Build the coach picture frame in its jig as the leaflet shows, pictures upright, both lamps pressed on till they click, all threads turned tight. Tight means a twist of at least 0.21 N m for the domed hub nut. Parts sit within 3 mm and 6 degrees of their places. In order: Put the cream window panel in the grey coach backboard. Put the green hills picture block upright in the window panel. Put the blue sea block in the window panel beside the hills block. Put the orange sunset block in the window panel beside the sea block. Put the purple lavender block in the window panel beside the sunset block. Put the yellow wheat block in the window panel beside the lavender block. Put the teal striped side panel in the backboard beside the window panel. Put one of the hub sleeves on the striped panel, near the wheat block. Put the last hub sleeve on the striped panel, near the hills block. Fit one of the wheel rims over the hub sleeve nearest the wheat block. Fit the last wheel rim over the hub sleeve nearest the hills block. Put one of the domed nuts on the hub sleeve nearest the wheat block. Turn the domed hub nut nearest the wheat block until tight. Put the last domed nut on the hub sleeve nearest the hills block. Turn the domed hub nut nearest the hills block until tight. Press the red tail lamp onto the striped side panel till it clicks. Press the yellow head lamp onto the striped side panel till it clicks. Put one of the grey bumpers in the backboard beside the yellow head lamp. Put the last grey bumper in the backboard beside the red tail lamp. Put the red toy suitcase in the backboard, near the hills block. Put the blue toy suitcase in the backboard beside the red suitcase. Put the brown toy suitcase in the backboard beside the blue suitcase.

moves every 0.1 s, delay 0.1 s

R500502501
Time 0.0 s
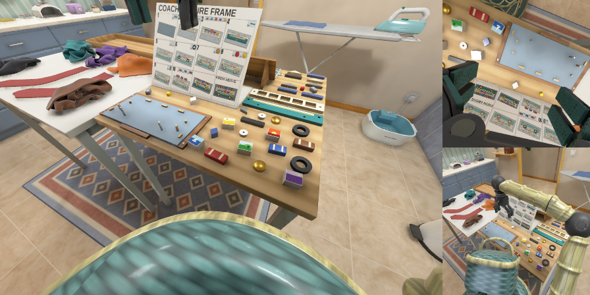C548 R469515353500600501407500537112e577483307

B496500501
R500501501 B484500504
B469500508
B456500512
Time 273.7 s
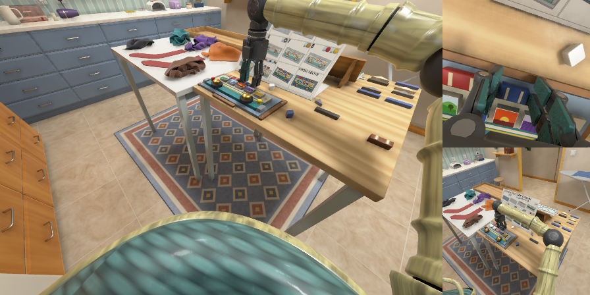C548 R530568410500600500568500427052e611524323

R502483499e500489495
R505480496e503485491
R514483487e515485484
R526491474e532488474
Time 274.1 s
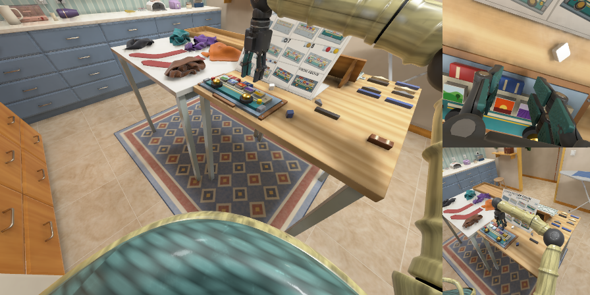C548 R535559405500600501569500427052e614521321

R536497463500499500515e544491466
R540500457e548494461
R541502456e548496458
R542502456e546497456
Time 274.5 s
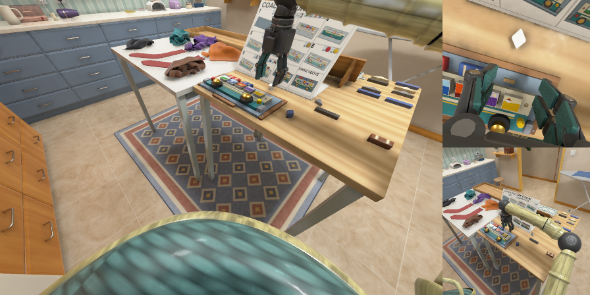C548 R552559387500600501569501428067e633521306

R543501455499499500500e544498454
R543502455e542501452
R542502455e540503451
R542502455e537504450
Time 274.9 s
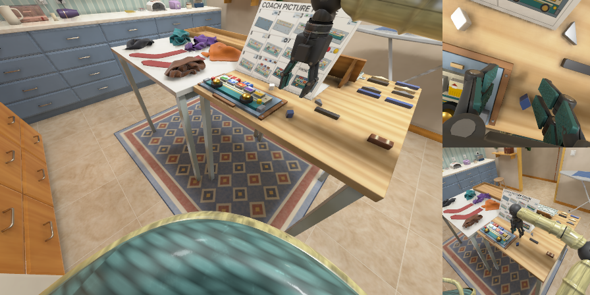C548 R568559370500600502570501428067e652523288

R542502455498499500500e535505448
R542502455e533508446
R542502456e530508444
R543502455e528511443
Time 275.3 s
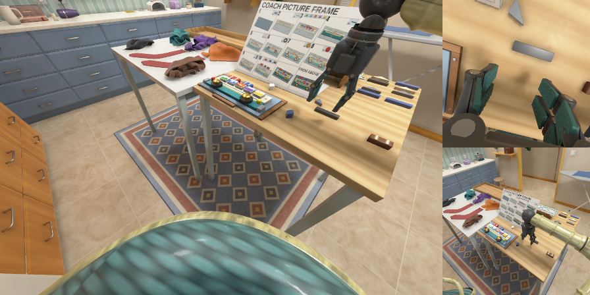C548 R586559351500600501570501429067e666527266

R542502456499499500500e526513441
R541502457e522515443
R537502461e518515447
R532501466e513512453
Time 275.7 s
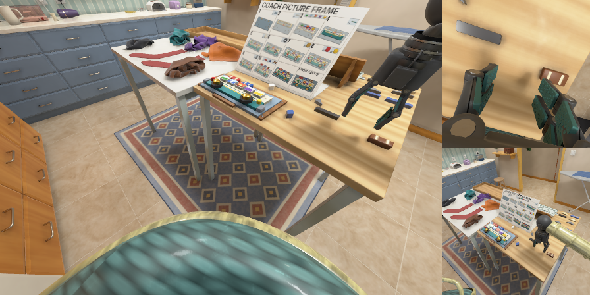C548 R603559332500600501571501429067e676535244

R526501473e509510462
R519501480
R512503488
R505505496
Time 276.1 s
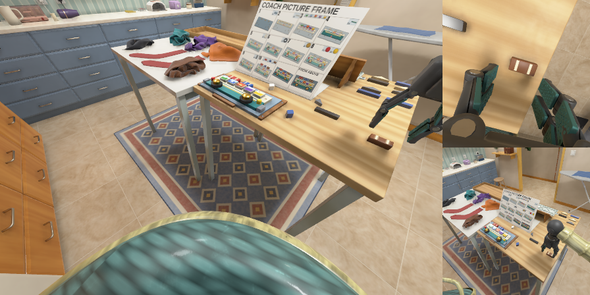C548 R612560323500600501571501430067e680539232

hold
R500503502
hold
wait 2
R504504505
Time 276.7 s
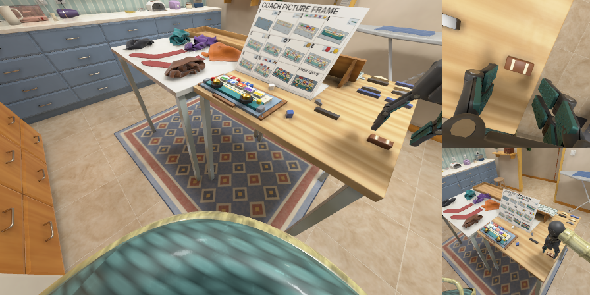C548 R612560323500600500571500430067e680540232

R509507510
R514512515
R515516516
R510520511
